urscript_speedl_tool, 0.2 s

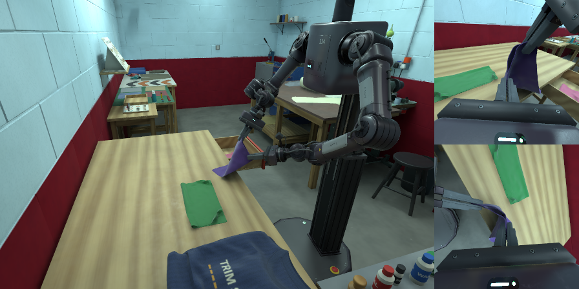R 111 448 1026, -49 86 -13, -87 -49 6, 3. L 151 512 967, -91 26 33, 35 2 94, 3. Base. Camera 1463, 0 42 91, 100 0 0

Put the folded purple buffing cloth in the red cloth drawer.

speedl(in_tool([-0.008, 0.004, 0.002, 0.21, 0.37, 0.03]), a=5) # right
rq_move(255) # right
speedl(in_tool([0.017, -0.028, -0.016, -0.37, -0.21, 0.10]), a=5) # left
rq_move(255) # left
set_base([0.000, 0.000, 0.00])
